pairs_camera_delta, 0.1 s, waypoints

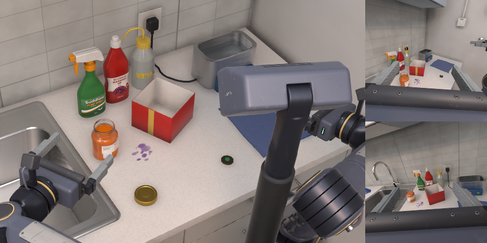R 250 -49 1353, -74 -44 50, 66 -39 64, 110. L -196 56 1171, 42 -55 72, 90 35 -26, 110. Camera 1218, 6 -73 -68

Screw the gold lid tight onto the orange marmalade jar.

R: grip=-25
